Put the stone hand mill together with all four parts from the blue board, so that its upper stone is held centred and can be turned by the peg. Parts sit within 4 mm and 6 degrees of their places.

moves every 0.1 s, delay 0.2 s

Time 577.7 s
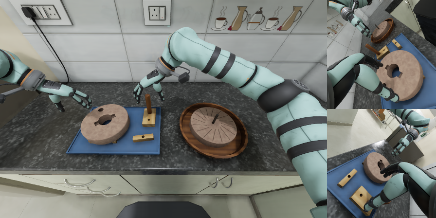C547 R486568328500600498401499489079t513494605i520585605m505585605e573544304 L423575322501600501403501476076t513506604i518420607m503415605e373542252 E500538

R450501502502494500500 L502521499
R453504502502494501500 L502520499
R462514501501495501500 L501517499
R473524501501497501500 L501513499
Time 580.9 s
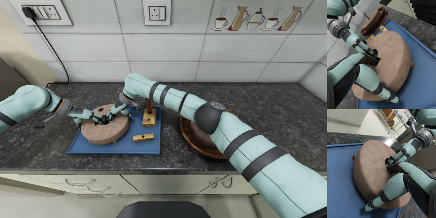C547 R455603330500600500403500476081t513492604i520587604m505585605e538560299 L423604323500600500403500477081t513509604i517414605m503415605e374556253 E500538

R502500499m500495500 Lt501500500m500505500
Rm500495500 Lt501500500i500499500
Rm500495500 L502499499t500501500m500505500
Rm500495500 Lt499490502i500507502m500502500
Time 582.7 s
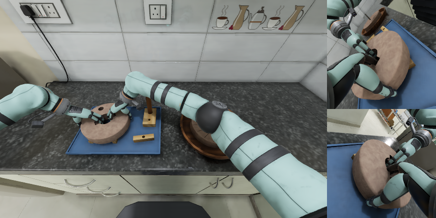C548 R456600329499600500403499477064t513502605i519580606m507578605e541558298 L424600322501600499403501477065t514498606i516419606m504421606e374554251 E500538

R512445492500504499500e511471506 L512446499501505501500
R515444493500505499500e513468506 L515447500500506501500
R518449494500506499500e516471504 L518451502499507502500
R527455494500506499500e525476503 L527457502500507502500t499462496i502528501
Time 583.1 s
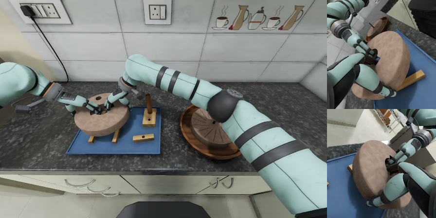C547 R460581328499600500401499484065t513502605i519581606m506578605e549548302 L428581323501600500401501484065t513498606i516419606m504421606e375547256 E500538

R537462493500506499500e533480503 L537464501500507501500
R545474493500506499500t500540495i501479501e541487501 L546476500500507501500
R550484493500506499500e544493498 L550486500500507502500
R551490493499506498500e544497495 L551491500500507502500
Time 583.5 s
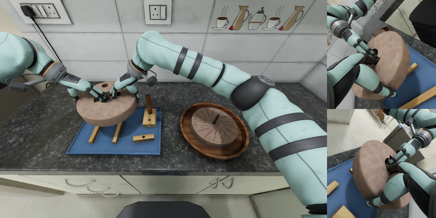C547 R475568326498600501400498494065t514501605i519580606m506577605e566541303 L443568325501600499400501494065t513498606i517419606m504421606e381545267 E500538

R550491494499505498500e543497492 L551493500501506501500
R549492494500505498500e543498489 L551495499501506501500
R549492493500505498500e543497485 L550494499501507501500
R550493493499505498500t502543494i500481501m499479496e540497483 L551494499501507501500
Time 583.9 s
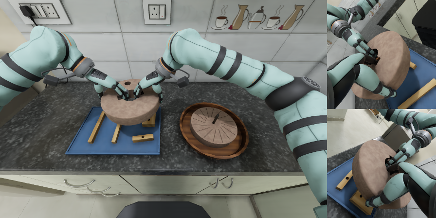C548 R497567325498600501400498504064t513501605i519579606m506577605e587542299 L464567325501600499400501502065t513498606i517419606m504421606e391547281 E500538

R550492493499505498500e539496480 L552494499501507501500
R550493494500505498500e538496477 L552495499500507501500
R550493494500505498500e536496475 L551495499501506501500
R549493494500505498500e532496474 L551495499501506501500
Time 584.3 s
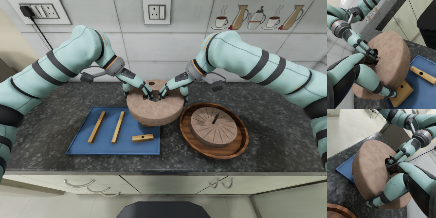C547 R518568323498600501401498512064t514501605i519579606m506577605e606542289 L486567327501600499401501512065t513498606i517419606m504421606e407548293 E500538

R548492494500505498500e531495471 L550494499501507501500
R548492494499505499500e528491469 L550494499501507501500
R547493494499505499500 L550495498501507501500
R547495494500505498500 L550497498502507501500
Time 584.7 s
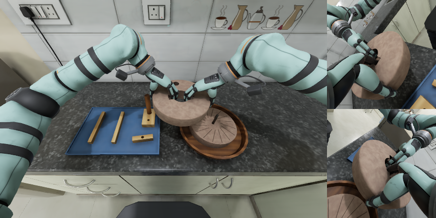C547 R540568321498600500402498521064t514501605i519579606m506577605e621540275 L508568328501600498402501520065t513498606i517419606m504421606e426548301 E500538

R546497494500506498500 L549499499502507501500
R544501495499506498500 L546504499501507501500
R540506495499505498500 L543508498501506500500
R533508495500504498500 L536510498502506500500
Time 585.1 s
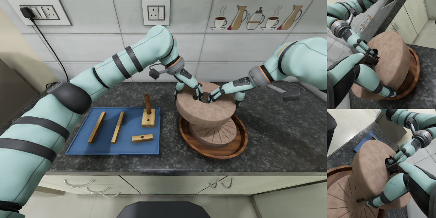C547 R561570320498600500405498530064t514501605i519579606m506577605e630537259 L530570329500600498404501529065t513498606i517419606m504421606e447547304 E500538

R525508496500504498500 L528510498502505501500
R516505496500503498500 L518507497502504501500
R509501497 L511504496
R503496497500501498500 L504499496
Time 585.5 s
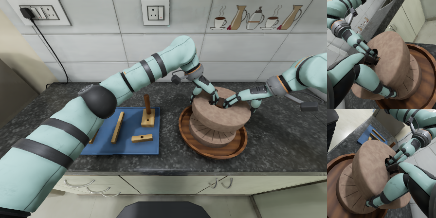C547 R573577318498600500406498535064t514501605i519579606m507577605e633535249 L543577330500600498406501535065t513498606i517419606m504421606e461548302 E500538

L500496496501502501500
R497492498
hold
R497493498 L498495496
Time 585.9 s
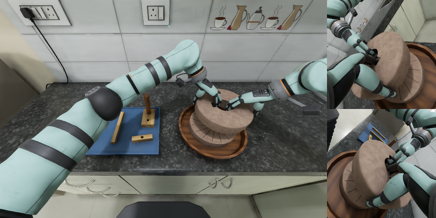C547 R575578318499600500407499536064t513501605i519579606m507577605e633535248 L544578330501600498407501536065t513498606i517419606m504421606e463549301 E500538

R496497498 L497499496
R494502498 L496505497
R494507499499500498500 L495509497501502501500t498462496i502527501m499518498
R494510499 L496512496
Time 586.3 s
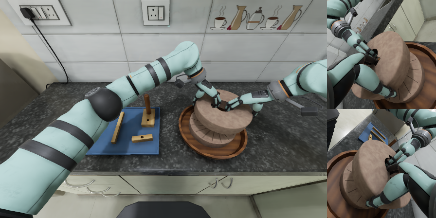C547 R574581318499600500407499536064t514501605i519579606m507577605e633536248 L544580330501600499407501536065t513498606i517419606m504421606e462551301 E500538

R496514498 L497516496
R497517498 L498519496
R497516498 L499518496
R497512498 L499514496
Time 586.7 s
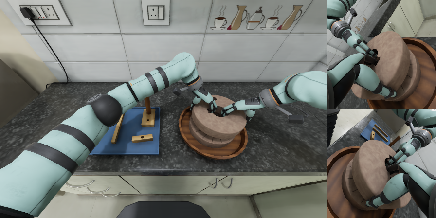C547 R574589318499600499407499536064t514501605i519579606m507577605e634539249 L543588330501600498407502536065t513498606i517419606m503421606e462555301 E500538

R497507498 L498509496
R497502498 L498504496
R497499499 L498502496
R497498499e499503505 L499501496
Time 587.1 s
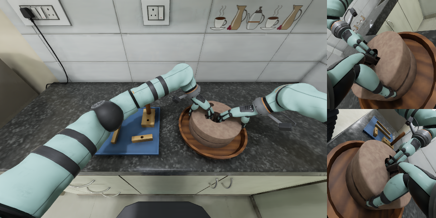C547 R573597318499600499407499537064t514501605i519579606m507577605e634543249 L543597329501600498407502536065t513498606i517419606m503421606e461561300 E500538

R498497499e498501506 L499498497
Re498503506
L499498497
hold
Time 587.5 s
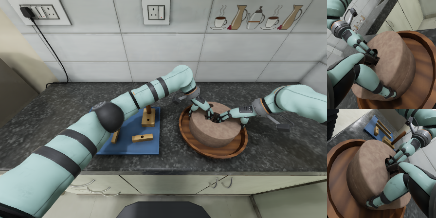C547 R574598318499600500407499536064t513501605i519579606m507577605e634543250 L543598330502600498407502536066t513498606i517419606m503421606e462561300 E500538

R498501499t502533498i500485501m499484498 L499502497t498471499i501520502m499514500
Rt500511501i500495501m499495500 Lt499490501i501507501m499505500
R498500499t500499500i500501500m500501500 L499501497501502502500t500501500i500499500m500499500
Rt500499500i500501500m500501500 Lm500499500
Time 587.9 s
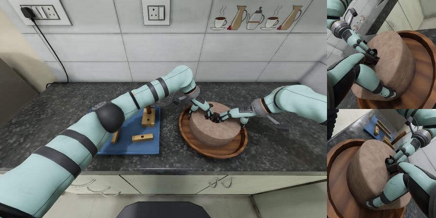C547 R574598319499600500407499537065t513500605i519579606m507578605e634544251 L543598330502600498407502536067t512499605i516418606m503420606e463562301 E500538

Rt500500501i500502500m500502500 Lt501500501i501499500m501498500
Rt500500501i500502501m500502500
Rt500500501i500503500m500504500 Lm500499500
Rt500503501m500503500 Lt501493502
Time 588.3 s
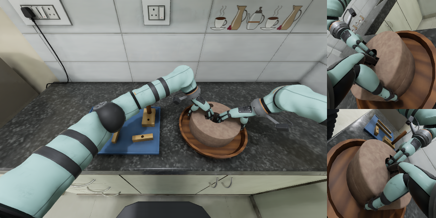C547 R574598319500600499407500536074t513494604i519582605m507579605e634544251 L544598330501600499407501537076t512505605i516415605m503419606e463561300 E500538

Rt500506502 Lt501491502i502503501
R500500498t500506502i501498501m499498500 L499500498t501490502i502504501
R500499498t500519504i501492502m499491500 Lt501489503
R500499498t501533504i500485503m499484499 L498499498t501489502i502505502
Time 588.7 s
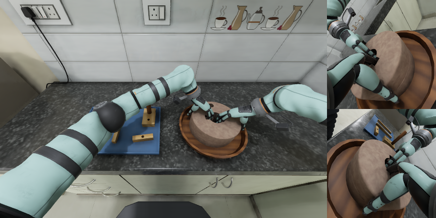C547 R574597319500600499407500536081t513488603i519588605m507582605e634543251 L544598330500600499407501537077t512506605i516414605m503418606e464561300 E500538

R500497498t501538503i500481504m499483499 L498496498t501489502
R499488498t500527503i500488503m499489499 L499487498t502486503
R498477498t499513502i501493502m499493500 L499474497t501495501i502505501m500499499
R498464498t499506502i501494502m499496500 L496464496500499500500t499496501i500506502m500503500
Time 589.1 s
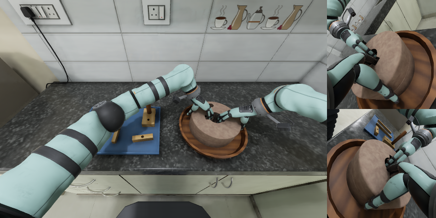C547 R574596318500600499407500536073t514497605i519587605m506578606e634542250 L543595330500600499407501537075t513503605i517414605m503417606e463560300 E500538

R494459497500502499500t500507501i501495501m499492499 L490460496500497500500t499493501i500506501
R481462497500507500500t501521501i500490502m499491499 L476461497500492500500t499507498i500497499m500497499
R467474497500512500500t502539494i499480499m499482495 L464464497500487500500m500496499
R455487496500516500500t500489497i501509497m500499500 L458467496500485500500t500509498
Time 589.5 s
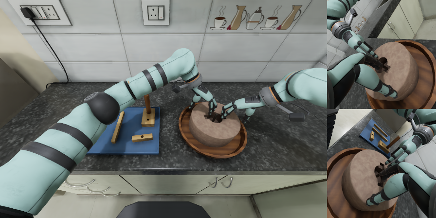C547 R570581318500600500409500541054t513507607i519576608m505571605e633537251 L538579329500600500405500531065t513497606i518421607m503419606e456552304 E500538

R448494494500518500500t500483497i501510497m500498501 L456469496499484500500e451482501
R446497493500518500500t499480499i501508498m501501503 L455472494499484500500
R446498493500517501500t500500499i500494499 L453476493499484500500
R446498493501517501500t500509499i500490499m500498500 L450482493499483501500
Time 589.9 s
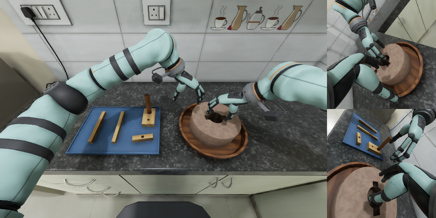C547 R550578316501600499422501563053t513506605i520578606m505565605e629538262 L521566327501600500400501508079t513507604i518415605m503415605e434545304 E500538

R446498494501518500500t500505500i500489500 L448486494499483501500
R445498494500518500500t500505500i500494500 L447490494499484500500
R445498493500518501500t500504500i500495500 L446493494499485500500
R446498493500518501500t500508499i500497500m500496499 L446495493499485501500
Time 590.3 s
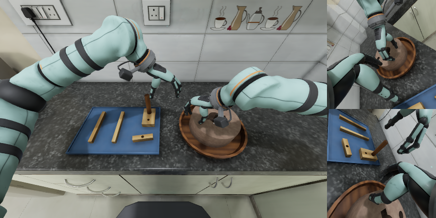C547 R526578314500600499442501581039t513512605i520566605m505563605e613539284 L499560325501600500402501482079t513507604i518415605m503415605e411541297 E500538

R446498493501518500500t501524494i499488498m500488496 L447495493499484501500
R447498493501518500500t500504500i500498500m500498500 L447495493500484501500
R448500493500517501500t500495501m500504501 L447495493500484501500
R452507494500516501500 L448494493499484501500
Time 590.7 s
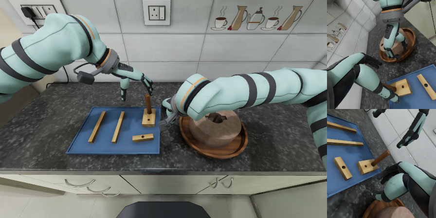C547 R505578312501600500463500593019t513526603i519559605m505556603e592534297 L479559322501600500407500462079t513507604i518415605m503415605e397538287 E500538

R459516495500514501500 L449494493499484500500
R473526496500509501500 L451495494500485501500
R486532497500504501500 L455495494500487501500
R495528499 L467495495499489501500
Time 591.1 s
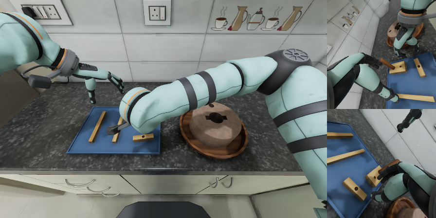C547 R485585310501600500485500599033t513516605i520562605m505562605e561529303 L453557320500600500421501439079t513507604i518415605m503415605e379532263 E500538

R499521499 L479496496499493501500
R501511499e497514501 L490498498500497501500
R500503499 L497498499
hold
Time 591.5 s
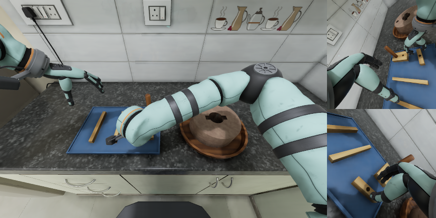C547 R482595310500600500486500599034t513516605i520562605m505563605e557536304 L442556319500600500428500430079t513507604i518415605m503415605e375528252 E500538

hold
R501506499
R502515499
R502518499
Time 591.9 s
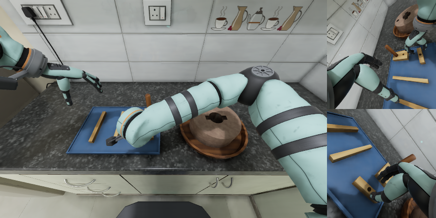C547 R482597310500600500486500599034t513516605i520562605m505563605e557537304 L442555318500600500428500430079t513507604i518415605m503415605e375528252 E500538

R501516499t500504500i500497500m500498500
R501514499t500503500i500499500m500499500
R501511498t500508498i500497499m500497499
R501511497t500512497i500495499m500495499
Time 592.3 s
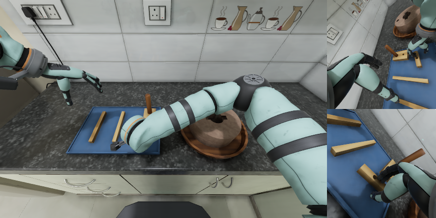C547 R482603310499600501486499599031t513517605i520561605m505561605e557542304 L442555318500600500428499430079t513507604i518415605m503415605e375528252 E500538

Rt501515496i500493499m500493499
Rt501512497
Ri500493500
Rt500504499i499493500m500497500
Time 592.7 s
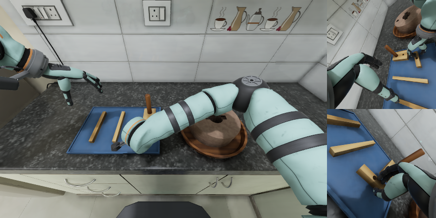C547 R482604312499600503486497599016t514530602i520559604m505557603e556543305 L442556319500600500428500430079t513507604i518415605m503415605e375528253 E500538

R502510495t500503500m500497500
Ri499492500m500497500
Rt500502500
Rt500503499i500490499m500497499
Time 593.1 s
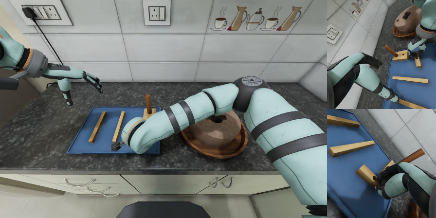C547 R482604312498600503486497599007t514536601i519559604m505553603e557543305 L442556319500600500428500430079t513507604i518415605m503415605e375528253 E500538

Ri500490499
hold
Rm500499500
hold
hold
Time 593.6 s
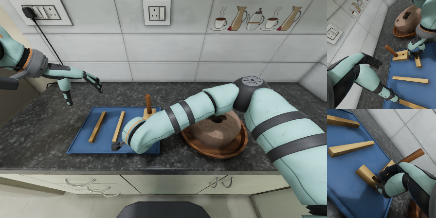C547 R482604312498600503487497599001t514539600i520557604m505549602e557543305 L442556319500600500428500430079t513507604i518415605m503415605e375528253 E500538

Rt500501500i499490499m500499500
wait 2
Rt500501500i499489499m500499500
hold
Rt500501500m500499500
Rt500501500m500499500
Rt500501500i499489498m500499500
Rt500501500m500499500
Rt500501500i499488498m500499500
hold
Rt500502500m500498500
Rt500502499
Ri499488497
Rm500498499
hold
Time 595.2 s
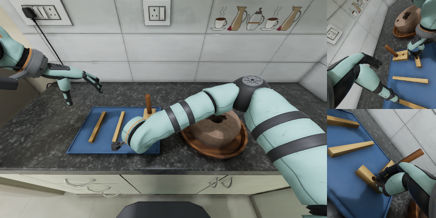C547 R482603312498600503487497599000t515542600i520556605m505547603e557543305 L442555319500600500428500430079t513507604i518415605m503415605e375528253 E500538

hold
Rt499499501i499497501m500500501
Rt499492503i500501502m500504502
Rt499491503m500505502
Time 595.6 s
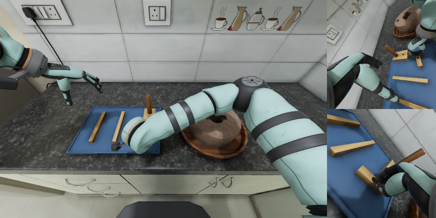C547 R482604311499600502486498599000t514541600i520549603m505546603e557543305 L442555319500600500428500430079t513507604i518415605m503415605e375528253 E500538

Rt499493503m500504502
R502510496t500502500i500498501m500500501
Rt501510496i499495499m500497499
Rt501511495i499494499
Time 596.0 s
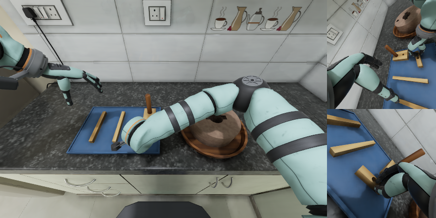C547 R482604311499600502486498599002t513534603i520549604m505547603e557543305 L442555319500600500428500430079t513507604i518415605m503415605e375528253 E500538

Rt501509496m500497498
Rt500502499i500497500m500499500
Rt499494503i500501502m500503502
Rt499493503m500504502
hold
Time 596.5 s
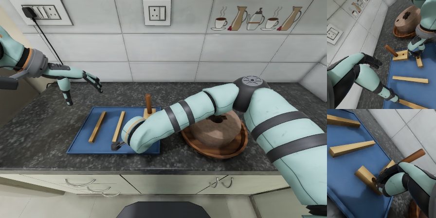C547 R482604311499600502486498599000t514540601i519548603m505546603e557543304 L442555319500600500428500430079t513507604i518415605m503415605e375528253 E500538

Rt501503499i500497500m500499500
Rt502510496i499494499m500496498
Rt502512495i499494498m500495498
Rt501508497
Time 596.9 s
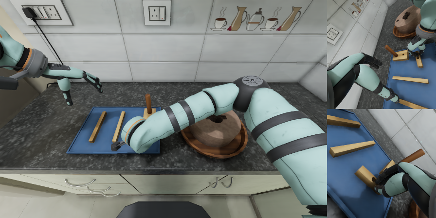C547 R482604311499600502486498599000t513536603i519548604m505547604e557543305 L442555319500600500428500430079t513507604i518415605m503415605e375528253 E500538

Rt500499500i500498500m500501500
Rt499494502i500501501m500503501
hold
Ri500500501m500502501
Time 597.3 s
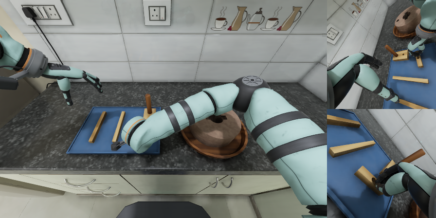C547 R482604311499600502486498599000t514539601i519547603m505546603e557543305 L442555319500600500428500430079t513507604i518415605m503415605e375528253 E500538

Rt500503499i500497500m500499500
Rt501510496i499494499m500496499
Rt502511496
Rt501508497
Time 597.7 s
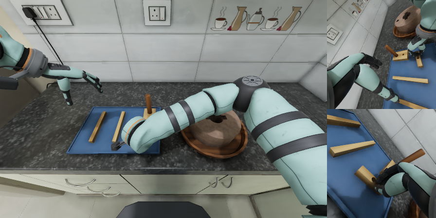C547 R482604311499600502486498599000t513538602i520547603m505546603e557543305 L442555319500600500428500430079t513507604i518415605m503415605e375528253 E500538

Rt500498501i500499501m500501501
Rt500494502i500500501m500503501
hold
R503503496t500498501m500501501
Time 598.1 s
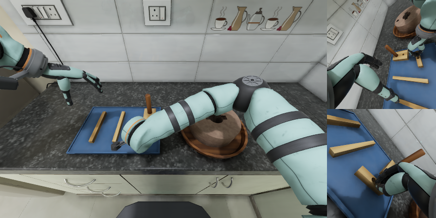C547 R482604311499600502486498599000t513538602i519548604m505546604e557543305 L442555319500600500428500430079t513507604i518415605m503415605e375528253 E500538

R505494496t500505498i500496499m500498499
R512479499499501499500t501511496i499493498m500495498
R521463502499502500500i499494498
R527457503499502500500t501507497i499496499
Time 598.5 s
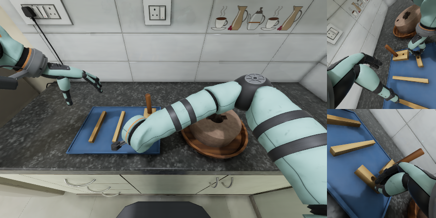C547 R485600310499600501487499599000t513538602i520546604m505546603e559539304 L442555318500600500428500430079t513507604i518415605m503415605e375528252 E500538

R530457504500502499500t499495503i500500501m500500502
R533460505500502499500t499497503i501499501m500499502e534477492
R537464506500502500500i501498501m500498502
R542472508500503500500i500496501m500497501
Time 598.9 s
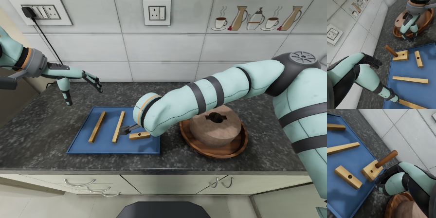C547 R497582313499600500490500599000t513537604i520546605m505545605e573526302 L442555319500600500428500430079t513507604i518415605m503415605e375528252 E500538

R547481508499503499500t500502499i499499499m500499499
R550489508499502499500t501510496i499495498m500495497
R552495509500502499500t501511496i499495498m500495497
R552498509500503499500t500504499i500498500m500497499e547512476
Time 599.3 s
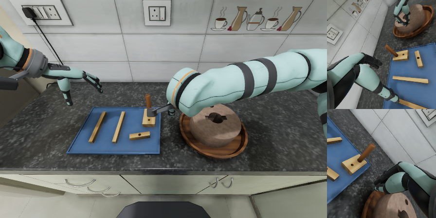C547 R516574317499600500493500600000t513537604i520544605m505543605e594523294 L442556319500600500428500430079t513507604i518415605m503415605e375528252 E500538

R551499508500503500500t500503499e544512472
R551499508500502500500i499498499
R551499509500502499500
R549502508500502499500
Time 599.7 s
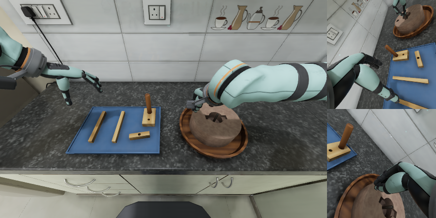C547 R539573321499600500497500600000t513537604i520544606m506543605e614526281 L442555318500600500428500430079t513507604i518415605m503415605e375528252 E500538

R545505507500502499500
R533509506
R520512503500501500500
R509508501
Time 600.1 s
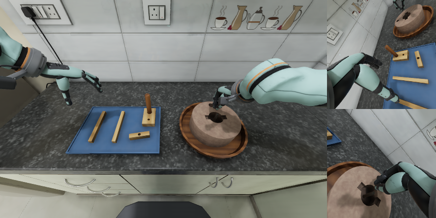C547 R556575324500600500499500600000t513537604i520544605m506543605e624528269 L442555318500600500428500430079t513507604i518415605m503415605e375528252 E500538

Rm499498499
R500499499
hold
hold
R500499499
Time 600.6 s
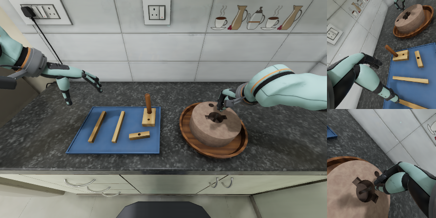C547 R560578325500600500500500600000t513537604i520544605m505543605e627530265 L442555318500600500428499430079t513507604i518415605m503415605e375528252 E500538

L500499499
R499500499
hold
R499499499
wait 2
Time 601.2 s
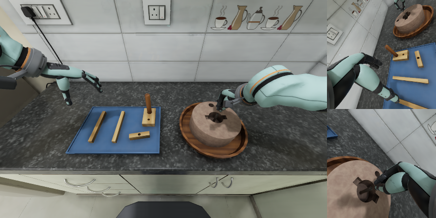C547 R560578325500600500500500600000t513537604i520544605m505543605e626530266 L442555318500600500428499430079t513507604i518415605m503415605e375528252 E500538

R491498498t500503499i500499499m500499499
R479498496500499500500t500495500i500506500m501506500
R466497494500498500500t500484501i501514501m501515501
R456497492500497500500t500479500i500517500m500515500
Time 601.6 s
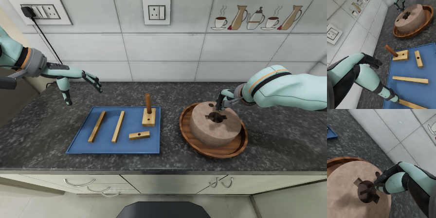C547 R558578325500600500500500600000t513537604i520544605m505543605e625530267 L441555318499600500428499430079t513507604i518415605m503415605e375528252 E500538

R450497491500497500500i500514500m500515500
R448497491500497500500
R448497491500497500500t500496500
R449496491500497500500
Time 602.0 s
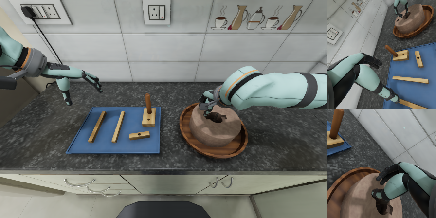C547 R537577321500600500495500600029t513519604i520561605m505560605e610529286 L442555318499600500428499430079t513507604i518415605m503415605e375528252 E500538

R449496491500496501500
R449497491501496501500
R449497491501497501500
R450497491500497501500
